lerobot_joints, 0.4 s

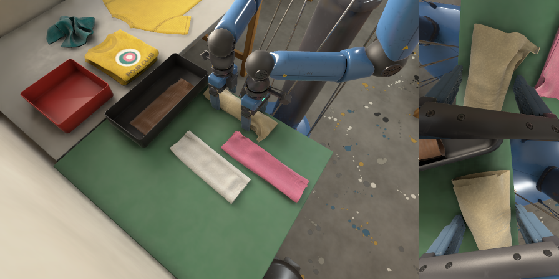R joints -42 -2 97 7 -94 -73, 321 37 817, -6 10 -99, -90 -44 1, 86. L joints -23 -22 115 -5 -98 -41, 267 154 817, -6 11 -99, 90 44 0, 86. Torso joints 747. Base. Camera 600 497 1503, -21 -42 -88, -91 42 1
{"right_j1.pos": -42.0, "right_j2.pos": -2.2, "right_j3.pos": 97.5, "right_j4.pos": 6.9, "right_j5.pos": -93.9, "right_j6.pos": -73.4, "right_grip.pos": 92, "left_j1.pos": -23.3, "left_j2.pos": -22.0, "left_j3.pos": 114.7, "left_j4.pos": -4.5, "left_j5.pos": -98.4, "left_j6.pos": -40.8, "left_grip.pos": 92, "t1.pos": 746.6, "forward.pos": 0.0, "left.pos": 0.0, "turn_left.pos": 0.0}

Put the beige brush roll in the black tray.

{"right_j1.pos": -42.1, "right_j2.pos": -2.3, "right_j3.pos": 97.6, "right_j4.pos": 6.7, "right_j5.pos": -93.6, "right_j6.pos": -73.4, "right_grip.pos": 88, "left_j1.pos": -23.3, "left_j2.pos": -22.0, "left_j3.pos": 114.7, "left_j4.pos": -4.5, "left_j5.pos": -98.3, "left_j6.pos": -40.8, "left_grip.pos": 89, "t1.pos": 746.6, "forward.pos": 0.0, "left.pos": 0.1, "turn_left.pos": 0.0}
